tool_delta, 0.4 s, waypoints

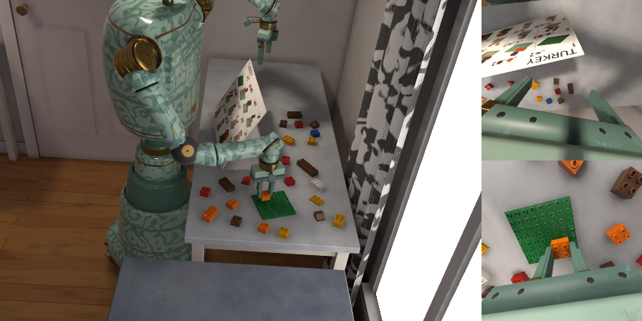R 173 1219 1444, 0 100 0, -95 0 -31, 30. L 166 955 2006, -1 100 0, 32 0 95, 110. Base. Camera 1265, 4 60 80, 100 -7 0

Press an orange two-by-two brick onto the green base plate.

R503502506500500500470 L500500500500499500500 B500500500
